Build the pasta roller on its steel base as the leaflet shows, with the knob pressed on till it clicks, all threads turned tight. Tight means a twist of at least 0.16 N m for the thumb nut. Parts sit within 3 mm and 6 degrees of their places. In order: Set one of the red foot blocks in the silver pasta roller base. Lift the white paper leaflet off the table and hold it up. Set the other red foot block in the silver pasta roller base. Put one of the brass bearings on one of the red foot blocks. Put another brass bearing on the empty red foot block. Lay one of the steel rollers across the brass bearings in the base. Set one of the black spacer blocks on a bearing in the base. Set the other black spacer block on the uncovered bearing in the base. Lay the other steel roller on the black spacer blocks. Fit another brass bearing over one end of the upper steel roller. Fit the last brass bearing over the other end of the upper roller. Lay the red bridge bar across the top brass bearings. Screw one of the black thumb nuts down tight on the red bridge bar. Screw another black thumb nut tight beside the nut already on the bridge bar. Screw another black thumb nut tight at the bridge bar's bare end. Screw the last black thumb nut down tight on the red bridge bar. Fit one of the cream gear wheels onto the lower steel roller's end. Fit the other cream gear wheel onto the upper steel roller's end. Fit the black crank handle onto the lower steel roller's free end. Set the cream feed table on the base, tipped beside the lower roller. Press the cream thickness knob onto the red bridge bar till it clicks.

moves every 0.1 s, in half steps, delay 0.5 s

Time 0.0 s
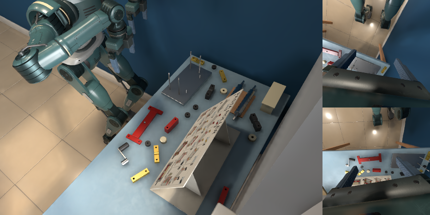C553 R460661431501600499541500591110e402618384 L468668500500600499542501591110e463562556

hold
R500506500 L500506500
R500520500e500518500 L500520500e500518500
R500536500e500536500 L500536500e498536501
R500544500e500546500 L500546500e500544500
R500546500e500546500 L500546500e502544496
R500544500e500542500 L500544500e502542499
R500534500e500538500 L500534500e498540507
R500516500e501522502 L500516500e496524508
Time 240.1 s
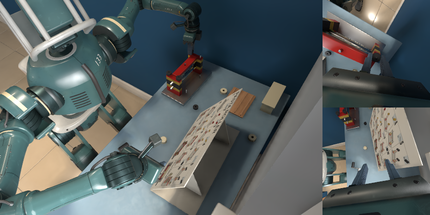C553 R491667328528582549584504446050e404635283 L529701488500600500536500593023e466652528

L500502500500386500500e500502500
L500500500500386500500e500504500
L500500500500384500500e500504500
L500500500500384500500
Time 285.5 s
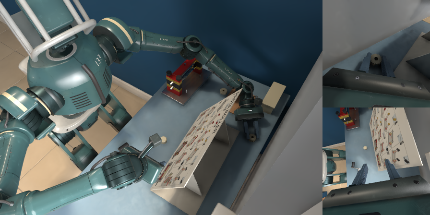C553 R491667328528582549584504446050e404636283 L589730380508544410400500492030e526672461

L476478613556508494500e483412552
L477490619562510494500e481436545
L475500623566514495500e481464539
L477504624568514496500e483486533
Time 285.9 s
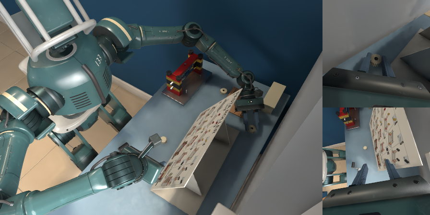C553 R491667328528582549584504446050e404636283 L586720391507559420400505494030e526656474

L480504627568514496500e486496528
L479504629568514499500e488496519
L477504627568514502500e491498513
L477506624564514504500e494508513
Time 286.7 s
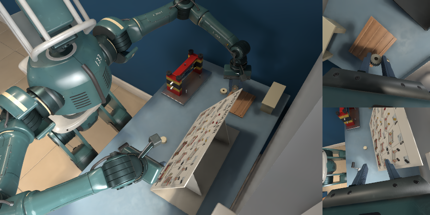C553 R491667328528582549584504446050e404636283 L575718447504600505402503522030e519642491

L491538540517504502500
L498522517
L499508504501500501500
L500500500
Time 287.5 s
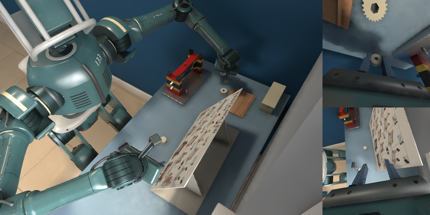C553 R491667328528582549584504446050e404635283 L569728474502589545405487529030e517647494

L500520500496500483500
L500516500496500486500
L500510500497500492500
hold
hold
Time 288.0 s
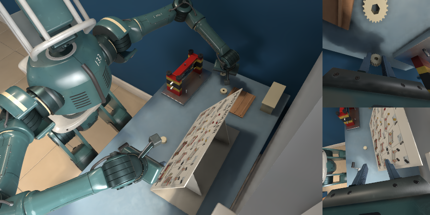C553 R491667328528582549584504446050e404635283 L570730474508589544404495529030e517647495

L500502500
L500500500500500500510
L500500500500500500509
hold
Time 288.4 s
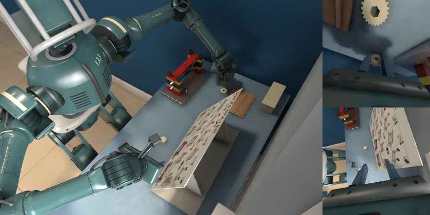C553 R491667328528582549584504446050e404635283 L570732474513589543404500529030e515648497

hold
L500500500497502500500
L501500501486502498500
L503498503474502496500
L502498504470504495500
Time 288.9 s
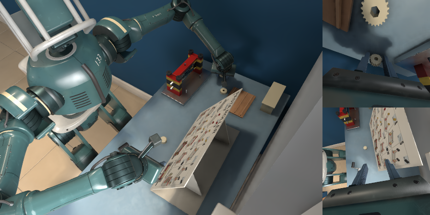C553 R491667328528582549584504446050e404635283 L570732474513589543404500529039e515648497

L502500504469504496500
L500500503469504496500
L500500503469504496500
L502500504469504496500
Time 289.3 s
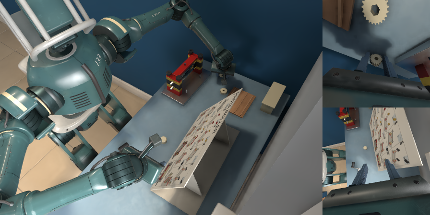C553 R491667328528582549584504446050e404635283 L570731474515593533405505530039e512648502

L502500504469502496500
L502500504469504496500
L502498504471504496500
L500498503481502497500
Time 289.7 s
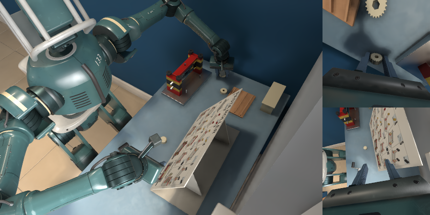C553 R491667328528582549584504446050e404635283 L570731475519598510406515531039e503649510

L500500500
hold
hold
L500500503
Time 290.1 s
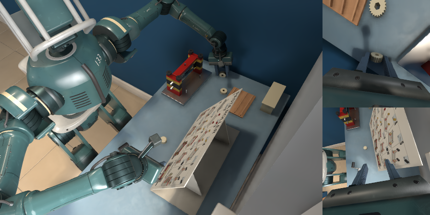C553 R491667328528582549584504446050e404635283 L571731476522597487408525528039e497650515

L500500503501500501482
L501500501
L503500500500500500500
L500500500
hold
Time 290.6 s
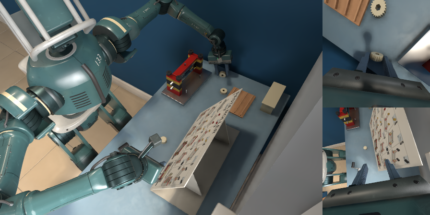C553 R491667328528582549584504446050e404635283 L571731476523596484408527528039e496650516

hold
hold
L499476501501502501500
L497450503503504505500e488508505
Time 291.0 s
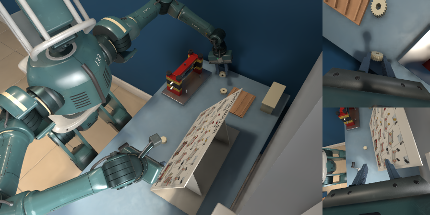C553 R491667328528582549584504446050e404635283 L571731477523596484408526528030e496650516

L490434505508512512500
L479432511512518519500
L460452523514520521500
L445476534513520522500
L437492540513522525500
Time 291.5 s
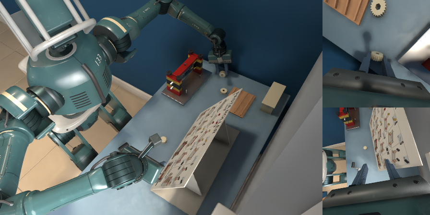C553 R491667328528582549584504446050e404636283 L571727477522596485408525529030e495651517

L434498540513522525500
L430502542510520525500
L429504543507520522500e467510516
L444512533505514515500e472510513
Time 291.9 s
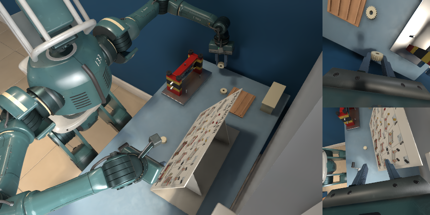C553 R491667328528582549584504446050e404636283 L564715481507599491410510543030e493651518

L464522519503508508500e482506508
L482518508
L495506503500500503500
hold
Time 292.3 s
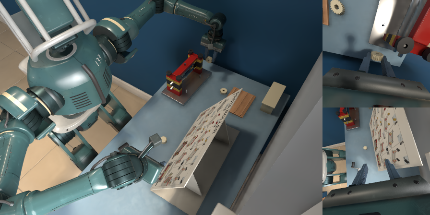C553 R491667328528582549584504446050e404636283 L549715490488599500418490557030e487652521

hold
hold
L498500496
L495500490
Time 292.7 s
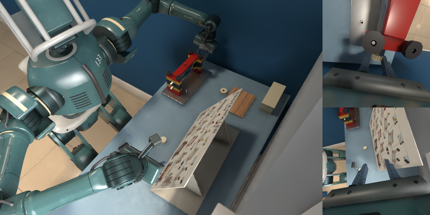C553 R491667328528582549584504446050e404636283 L542718494482598502422484561030e484653522

L494500489
L494500492
L494500495
L494500495
